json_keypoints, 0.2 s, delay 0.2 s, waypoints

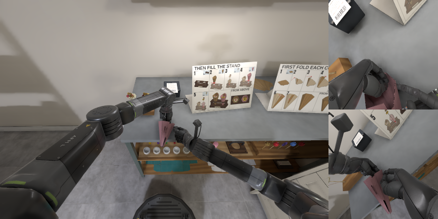R 429 -34 55, 34 88 -34, 68 -48 -55, 0, tips 33 78 95, 29 111 121, 5 40 64, -10 38 58, -22 38 55. L 513 -28 11, -53 3 -85, -84 4 53, 0, tips 14 -36 123, 22 -44 122, 5 -44 122, -10 -41 61, -22 -40 55. Base. Head 0 47. Camera 71 -2 629, 68 0 -73, 0 -100 0
{"right": {"points": [388.7, -138.8, 96.0, 422.6, -28.7, 60.9, 436.2, -38.3, 49.8], "thumb": [33.1, 77.9, 94.5], "index": [28.6, 110.7, 121.4], "middle": [5.1, 40.4, 64.1], "ring": [-9.9, 37.8, 58.4], "little": [-21.7, 37.7, 54.7]}, "left": {"points": [577.2, -31.0, 112.3, 504.7, -27.2, 16.2, 521.6, -28.0, 5.5], "thumb": [13.7, -35.5, 123.0], "index": [21.9, -43.7, 122.4], "middle": [5.3, -43.7, 122.0], "ring": [-9.8, -41.4, 60.7], "little": [-21.8, -40.3, 55.0]}, "base": [0.0, 0.0, 0.000], "head": [-0.004, 0.823]}

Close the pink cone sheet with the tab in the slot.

{"right": {"points": [391.1, -134.8, 101.4, 423.4, -25.0, 64.0, 437.1, -34.6, 53.0], "thumb": [33.1, 77.8, 94.5], "index": [28.7, 107.7, 122.1], "middle": [5.1, 40.4, 63.4], "ring": [-9.9, 37.9, 58.3], "little": [-21.4, 37.7, 54.5]}, "left": {"points": [572.7, -30.7, 103.9, 499.0, -27.7, 8.7, 515.8, -28.4, -2.2], "thumb": [14.4, -40.3, 122.1], "index": [23.5, -48.5, 125.0], "middle": [6.0, -49.2, 124.8], "ring": [-9.9, -41.4, 60.7], "little": [-21.5, -40.3, 55.0]}, "head": [0.008, 0.821]}
